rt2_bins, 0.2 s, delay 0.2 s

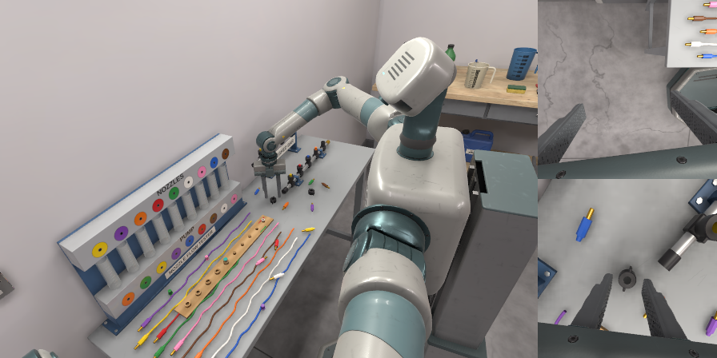R 563 -351 39, 0 0 -100, -92 -39 0, 45. L 397 602 261, 0 0 -100, 0 -100 0, 128. Base. Camera 76 613 876, 38 -73 -57, -91 -40 -9

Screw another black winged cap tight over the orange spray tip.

0 128 128 122 128 128 128 166 128 128 128 128 128 128 0 128 128 128
